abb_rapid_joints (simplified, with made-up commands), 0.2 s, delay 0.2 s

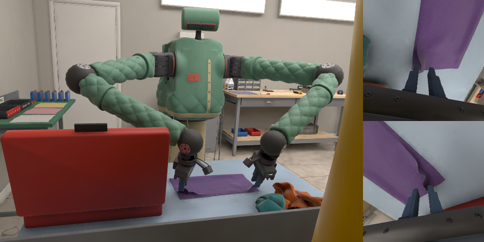R joints 85 43 -107 98 101 -82 -5, 710 -217 39, -37 0 -93, 78 -54 -31, 20. L joints 91 28 -117 92 112 -76 -35, 722 78 39, -42 0 -91, -91 1 42, 20. Torso joints 757. Base. Camera 1623 -450 504, -95 23 -22, 22 97 4
T_ROB_R: MoveAbsJ [84.7,43.2,-107.1,97.9,100.5,-82.3,-5.1], v10, fine, tool0;
T_ROB_R: g_MoveTo 19.6;
T_ROB_L: MoveAbsJ [90.8,27.7,-116.5,91.5,112.1,-76.2,-34.9], v10, fine, tool0;
T_ROB_L: g_MoveTo 19.9;
Set_torso [756.6];
Set_base [0.0,0.0,0.0];

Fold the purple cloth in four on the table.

T_ROB_R: MoveAbsJ [87.0,44.7,-105.9,101.9,96.6,-81.6,-9.2], v150, fine, tool0;
T_ROB_L: MoveAbsJ [94.6,29.6,-116.6,96.5,108.0,-73.7,-31.1], v150, fine, tool0;
Set_torso [755.6];
